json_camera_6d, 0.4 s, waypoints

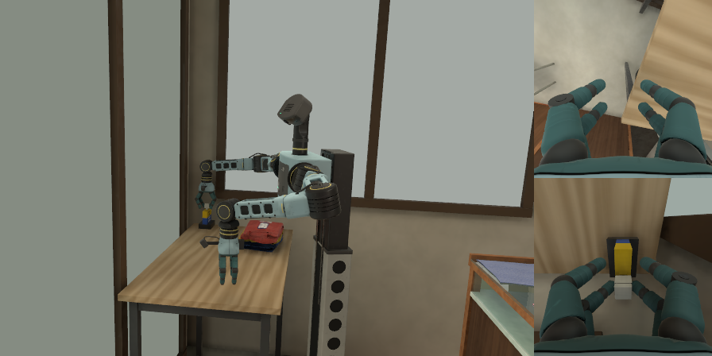R -334 153 2265, -4 99 17, -99 -6 8, 43, tips 18 -30 131, 19 30 131, -19 18 130, -19 -17 130. L -128 319 1336, -5 99 16, -15 -16 97, 45, tips 18 30 131, 19 -31 131, -19 -31 131, -19 31 131. Base. Camera 1450, 4 -99 -16
{"right": {"position": [-0.334, 0.153, 2.265], "rotation": [-0.092, 0.163, -0.982, -0.995, -0.055, 0.084], "gripper": 0.043, "thumb": [0.018, -0.030, 0.131], "index": [0.019, 0.030, 0.131], "middle": [-0.019, 0.018, 0.130], "ring": [-0.019, -0.017, 0.130]}, "left": {"position": [-0.128, 0.319, 1.336], "rotation": [-0.987, -0.020, -0.160, -0.155, -0.164, 0.974], "gripper": 0.045, "thumb": [0.018, 0.030, 0.131], "index": [0.019, -0.031, 0.131], "middle": [-0.019, -0.031, 0.131], "ring": [-0.019, 0.031, 0.131]}, "base": [0.000, 0.000, 0.000]}

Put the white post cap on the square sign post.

{"right": {"position": [-0.334, 0.158, 2.265], "rotation": [-0.091, 0.163, -0.982, -0.995, -0.055, 0.084], "gripper": 0.043, "thumb": [0.018, -0.030, 0.131], "index": [0.019, 0.030, 0.131], "middle": [-0.019, 0.005, 0.125], "ring": [-0.019, -0.004, 0.125]}, "left": {"position": [-0.128, 0.319, 1.336], "rotation": [-0.987, -0.020, -0.160, -0.155, -0.165, 0.974], "gripper": 0.045, "thumb": [0.018, 0.030, 0.131], "index": [0.019, -0.031, 0.131], "middle": [-0.019, -0.031, 0.131], "ring": [-0.019, 0.031, 0.131]}, "base": [0.000, 0.000, 0.000]}
